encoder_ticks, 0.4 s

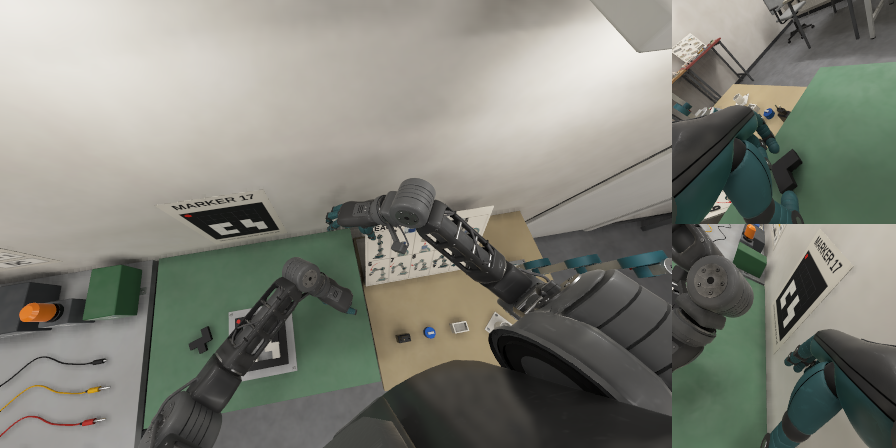R joints -15 28 -4 139 37 -81 -13, 362 -188 227, -1 0 -100, 76 65 0, 96, tips 15 -12 123, 21 106 124, 4 106 125, -13 107 122. L joints 29 15 -76 89 70 -79 -84, 241 -59 40, -1 1 -100, 85 52 0, 31, tips 16 -15 108, 16 -79 108, 6 -43 74, -10 -40 66. Torso joints 552. Base. Head -34 69. Camera 206 -32 840, 30 -20 -93, -56 -83 0
1872,2362,2000,3628,2472,1130,1901,96,15,-12,123,21,106,124,4,106,125,-13,107,122,2384,2213,1184,3057,2840,1154,1087,31,16,-15,108,16,-79,108,6,-43,74,-10,-40,66,552,0,0,2048,1657,2831

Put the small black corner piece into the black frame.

1872,2362,2000,3627,2472,1130,1901,96,15,-12,123,21,106,124,4,106,125,-13,107,122,2354,2182,1182,3022,2796,1219,1142,31,16,-15,108,16,-79,108,6,-44,74,-10,-40,66,552,0,0,2048,1656,2830
